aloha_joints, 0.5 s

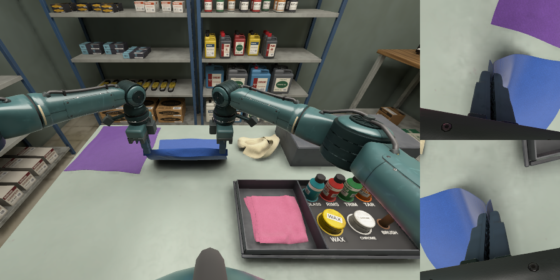R joints 81 8 -84 57 79 -89 -41, 572 -43 123, 1 0 -100, -100 1 -1, 3. L joints 91 32 -103 69 95 -79 -54, 573 218 122, 1 1 -100, 100 -2 1, 3. Torso joints 430. Base. Head 0 40. Camera 114 0 548, 77 0 -64, 0 -100 0
[1.591, 0.557, -1.795, 1.209, 1.652, -1.378, -0.943, 0.02, 1.411, 0.147, -1.460, 0.998, 1.385, -1.548, -0.720, 0.02, 0.430, 0.000, 0.000, 0.000, 0.000, 0.697]

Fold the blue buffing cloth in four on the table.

[1.720, 0.636, -1.722, 1.324, 1.695, -1.544, -0.946, 0.03, 1.515, 0.196, -1.375, 1.189, 1.446, -1.715, -0.539, 0.03, 0.430, 0.000, 0.000, 0.000, 0.000, 0.698]
